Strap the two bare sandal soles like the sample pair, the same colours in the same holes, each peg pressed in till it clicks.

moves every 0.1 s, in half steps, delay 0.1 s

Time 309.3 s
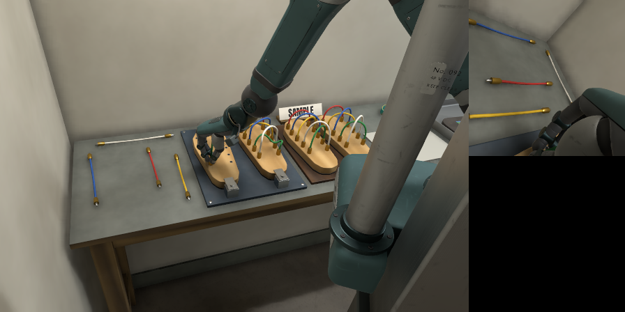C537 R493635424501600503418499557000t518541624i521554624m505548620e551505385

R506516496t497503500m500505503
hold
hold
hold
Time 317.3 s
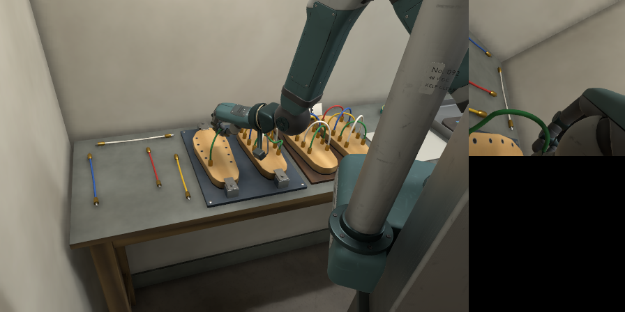C537 R499624437479586547417459537000t516539624i521553624m504550622e555504388

R512510490469518507500m500498499
R510512502473522515500m500498498
R509512505476524519500m499499499
R506520507478522517500
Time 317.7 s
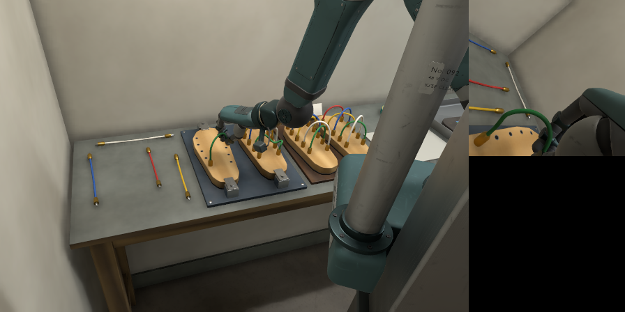C537 R502626434480594529423467555000t516539624i521553624m505550622e557502387

R504524506483518517500
R503518503490512509500
hold
hold
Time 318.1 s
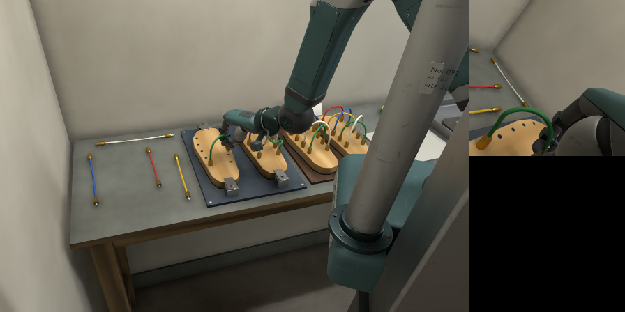C537 R503630434473594520435467568000t516539624i521553624m504550622e555505390

hold
hold
R498504499500500500500
R499508497
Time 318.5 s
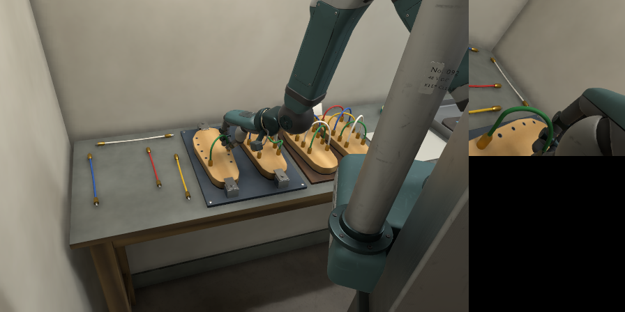C537 R503630434473594520435467568000t516539624i521553624m504550622e555505390

R499512497
R501512498
R501510498
R500510500
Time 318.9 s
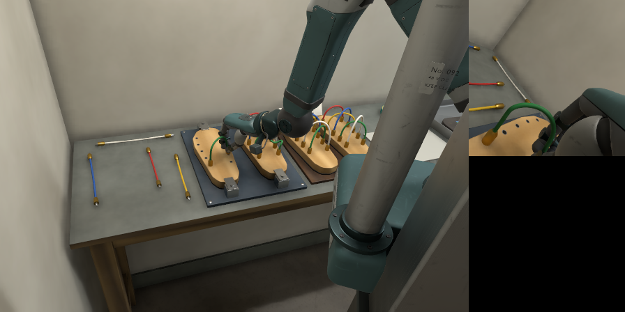C537 R503633434473594520435467568000t516539624i521553624m504550621e554507391

R503508503497500497500m501501501
R505506508495500492500
R506506511491500486500
R506506513487500482500
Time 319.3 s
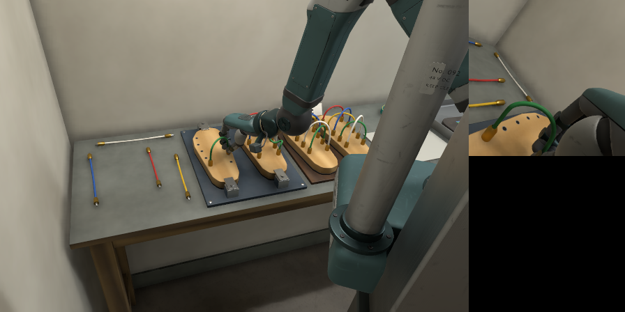C537 R503633435477596518434471569000t516539624i521553624m505550621e554507392

R502506511487498478500t500503499i500497499
R498504510485494473500t500505499
R497502507483492472500t500506498
R496502505485492473500t499507498
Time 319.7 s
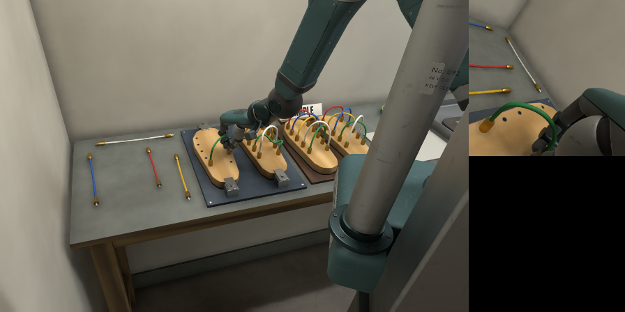C537 R504633437492599508429489569000t517540624i521553624m505550622e557504390

R499502502489494483500t499507498
R500502500497496492500t499507498i500496498
Rt498507498i500494498
hold
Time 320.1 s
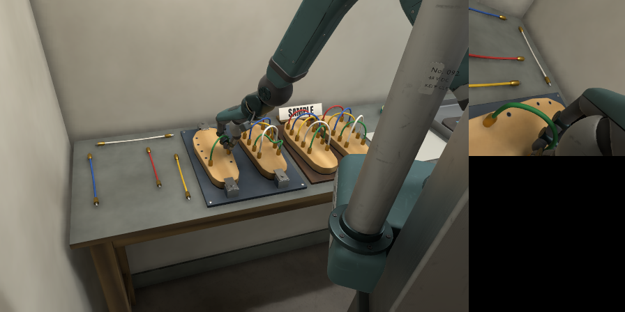C537 R504633437502600502426500567000t517542624i521553624m505551622e557504390

Rt498505498
R503506499t498503498
R504508500t498501498
R505512498t497500499i499495498
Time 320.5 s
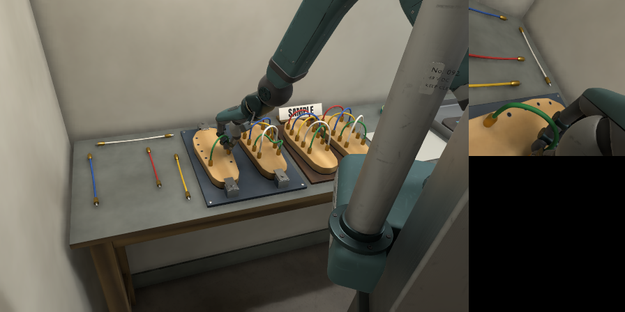C537 R504634437502600503425500567000t516542624i521551624m505551622e557504390

R504514500t498500500
R504512500t498502500
hold
Rt498503500
